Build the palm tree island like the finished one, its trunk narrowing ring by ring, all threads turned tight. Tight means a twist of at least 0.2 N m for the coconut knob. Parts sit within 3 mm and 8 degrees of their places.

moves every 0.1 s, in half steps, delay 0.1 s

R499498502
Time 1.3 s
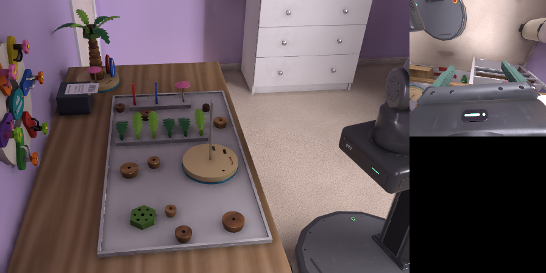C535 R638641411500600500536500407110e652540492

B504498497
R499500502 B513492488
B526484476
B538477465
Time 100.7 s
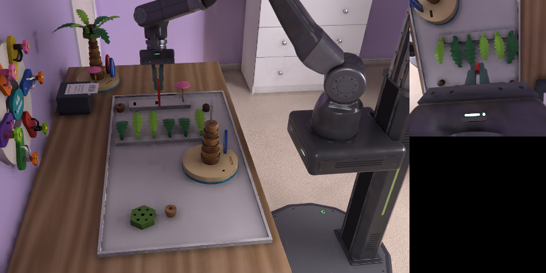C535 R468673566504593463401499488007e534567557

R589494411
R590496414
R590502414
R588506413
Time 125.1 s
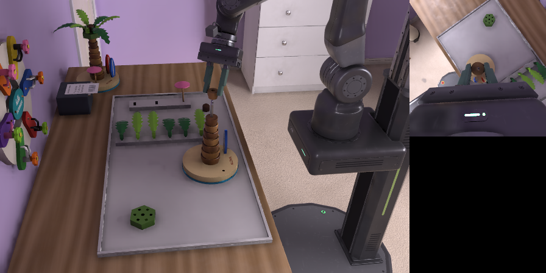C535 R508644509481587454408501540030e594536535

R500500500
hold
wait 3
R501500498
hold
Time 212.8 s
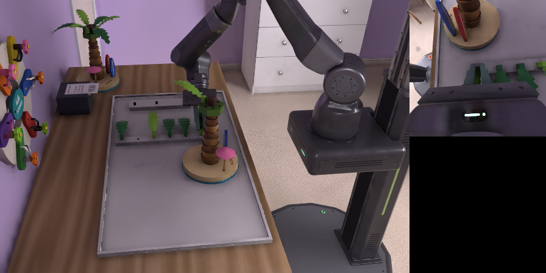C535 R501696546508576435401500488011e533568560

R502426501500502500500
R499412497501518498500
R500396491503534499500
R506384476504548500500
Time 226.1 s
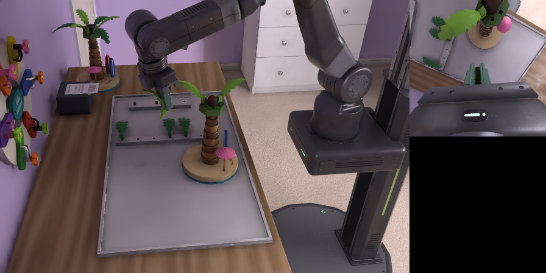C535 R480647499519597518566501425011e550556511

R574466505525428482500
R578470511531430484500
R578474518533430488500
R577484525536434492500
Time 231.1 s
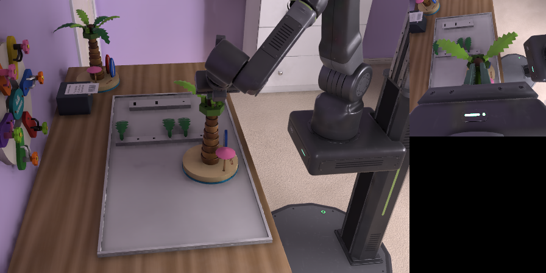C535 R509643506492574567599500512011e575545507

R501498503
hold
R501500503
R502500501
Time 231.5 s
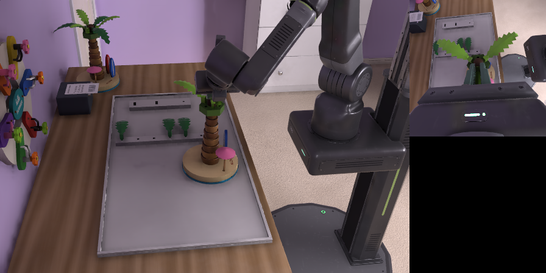C535 R509643506492574567599500512011e575545507

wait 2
R502498501
R503494499
hold
R500502500
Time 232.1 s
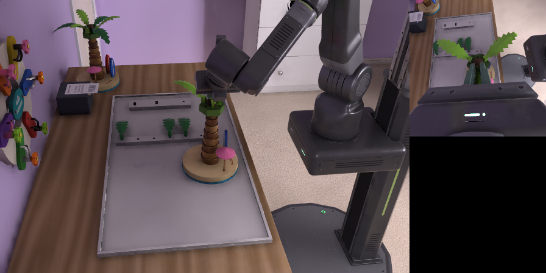C535 R509642506492574567599500512011e575545507

R500508500
R502510501
R502512501
R501512503
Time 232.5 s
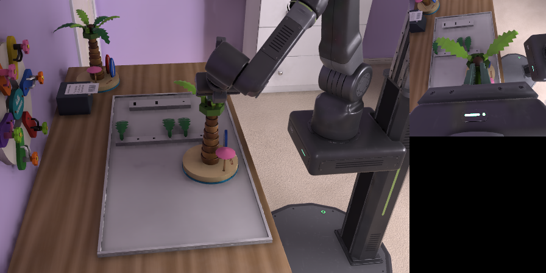C535 R509644505492574567599500512011e575545506

R501512503
R501510503
R501508503
R501504503
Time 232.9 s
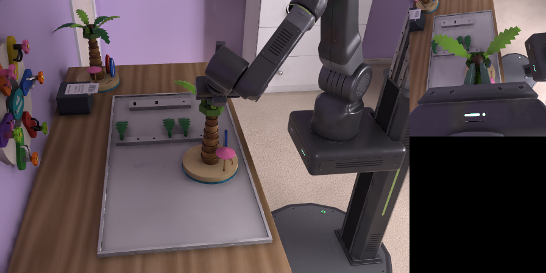C535 R509646505492574567599500512011e574546505

hold
hold
R501500503500500500510
R501500503500500500505
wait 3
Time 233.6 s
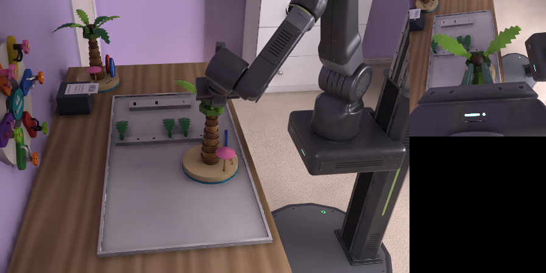C535 R509647505492574567599500512021e574546505

hold
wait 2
R504480484
R504460466499502502506
R501450455491516500500
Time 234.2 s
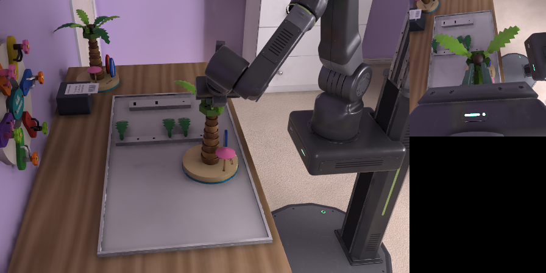C535 R509644503492574567599500512016e574546505

R493452458480532499500
R472470476475542500500
R452494502474546502500
R438520524470556505500
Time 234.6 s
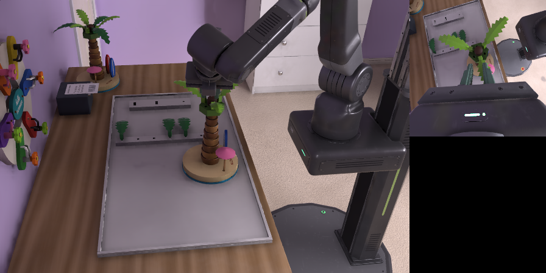C535 R505636496506583556599501488022e573546506

R434534536466564509500
R436540541468570515500
R438542542470572518500
R439542543475574521500
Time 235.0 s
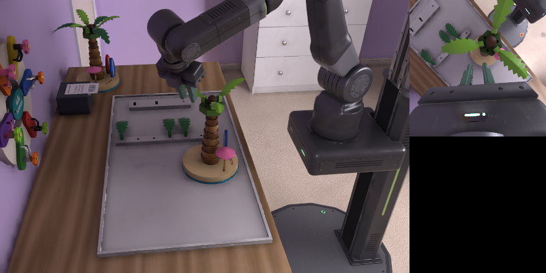C535 R491644503520594529583500444022e561550511

R441542544483576520500
R441544544489576517500
R442546546493578514500
R444546547497580510500
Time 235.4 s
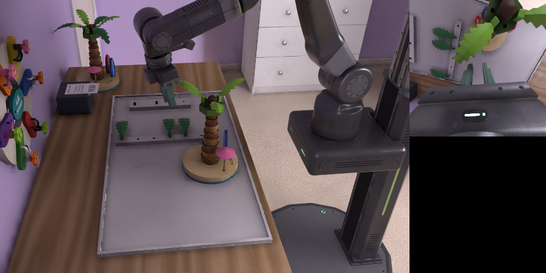C535 R478654512516598507540500408022e551553518

R445544548501580503500
R445546548500578496500
R448546547498578490500
R451546547494578486500
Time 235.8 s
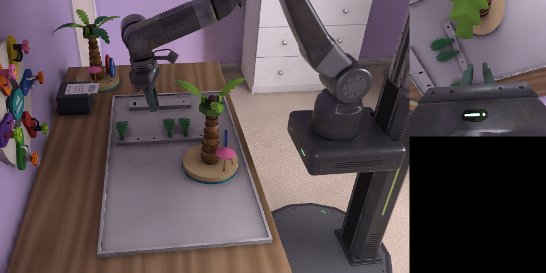C535 R466664523518598497482500402022e539561523

R450546544491576482500
R448548543486576479500
R446550542481574476500
R446550544474572477500
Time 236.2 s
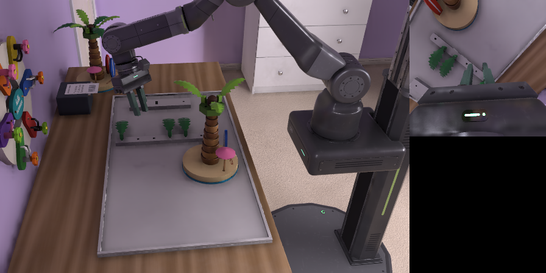C535 R455674532525594477432500427022e524574532

R444554543470570480500
R440556541469568486500
R441558535469562491500
R457548523476546494500
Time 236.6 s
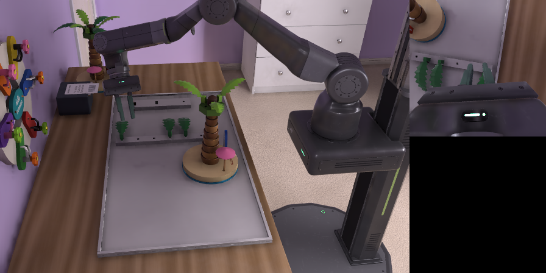C535 R442686541517582446405500470022e513592547

R472534510483530498500
R488514501
R498504499497504501500
hold
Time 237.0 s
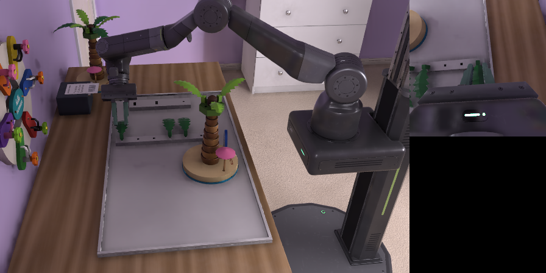C535 R436692543508576435401500488022e509601555

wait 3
R502498496
R503498495
hold
hold
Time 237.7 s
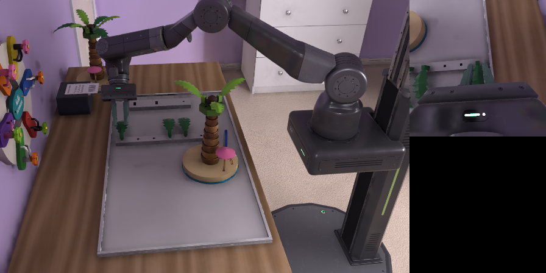C535 R436692543508576435401500488022e509601555

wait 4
R505510487
R506522476
R506524476
R504518484
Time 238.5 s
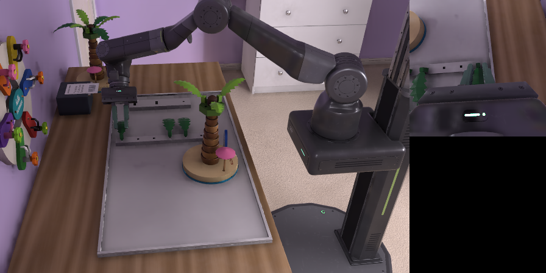C535 R437695540508576435401500488022e509601553

R505508491
hold
R501498498
R500498500502500501478
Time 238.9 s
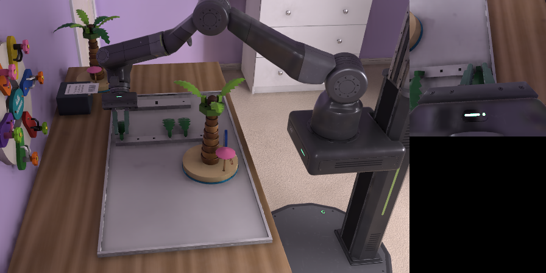C535 R437697538508576435401500488022e509602552

hold
R501498498
hold
hold
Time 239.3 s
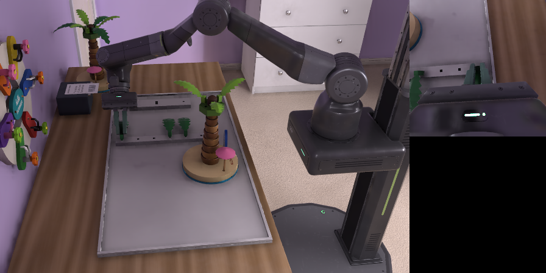C535 R437697538508576436401500488011e509602552

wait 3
R503476499
R502452501
R504434502
R504434500500498500500
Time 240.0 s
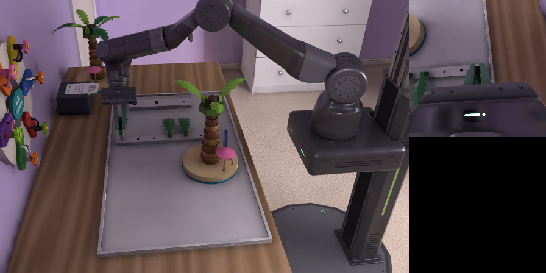C535 R437691539507576436401500488011e510599552

R508442489508490502500
R517454473519478503500
R531452453530464507500
R543446443541450512500
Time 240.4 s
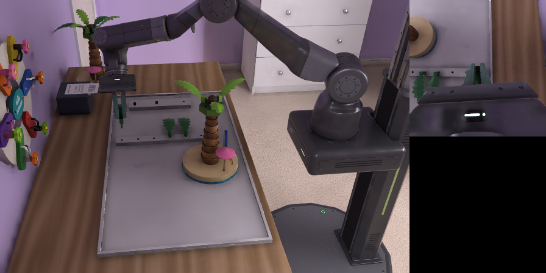C535 R439680535513582444403500477011e513591548

R551442441543442518500
R554442445539438520500
R555442450533434524500
R558442454526430523500
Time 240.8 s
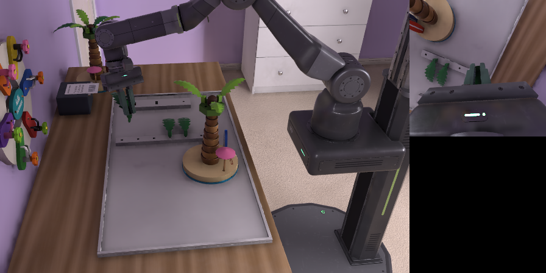C535 R450668523517596477421499439011e523576531

R563440454516428517500
R569440455508426511500
R576442458502424501500
R581442461498424490500
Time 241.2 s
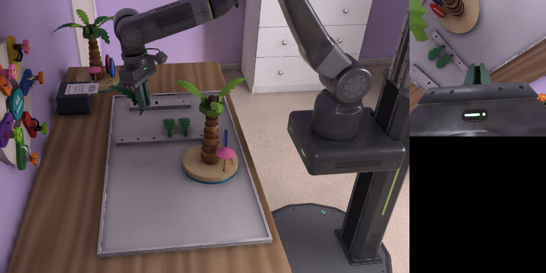C535 R463656513513599495464500407011e539561522

R587444467498428478500
R593448474500430470500
R600452482503432463500
R603454488510436460500
